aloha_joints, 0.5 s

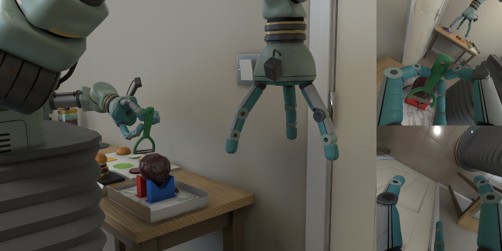R joints -26 131 20 118 -82 76 106, 397 -347 251, 0 0 -100, 0 100 0, 142, tips 0 -82 147, 71 41 147, -71 41 147. L joints 50 62 -55 103 -54 62 -125, 461 160 212, 6 -97 -24, -52 -24 82, 21, tips 0 17 130, 22 -13 133, -13 -4 130. Torso joints 357. Base. Camera -84 -739 386, 60 78 -17, 79 -61 -3
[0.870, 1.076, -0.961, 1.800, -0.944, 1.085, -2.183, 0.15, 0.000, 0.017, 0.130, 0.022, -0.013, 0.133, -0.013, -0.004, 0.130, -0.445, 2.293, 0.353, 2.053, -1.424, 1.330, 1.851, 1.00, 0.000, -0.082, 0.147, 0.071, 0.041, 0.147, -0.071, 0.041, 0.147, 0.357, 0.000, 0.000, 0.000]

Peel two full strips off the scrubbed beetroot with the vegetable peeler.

[0.885, 1.041, -1.027, 1.832, -0.969, 0.993, -2.141, 0.04, 0.000, 0.015, 0.129, 0.011, -0.006, 0.127, -0.008, -0.006, 0.129, -0.445, 2.293, 0.353, 2.053, -1.424, 1.331, 1.851, 1.00, 0.000, -0.082, 0.147, 0.071, 0.041, 0.147, -0.071, 0.041, 0.147, 0.357, 0.000, 0.000, 0.000]
